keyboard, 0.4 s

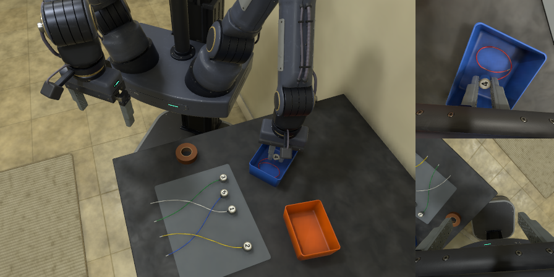R -224 539 464, 0 100 0, -92 0 38, 110. L 184 742 481, 0 100 1, -97 0 25, 19. Camera 1567, 0 81 59, 100 0 0

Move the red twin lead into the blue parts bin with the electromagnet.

L> r5 z12
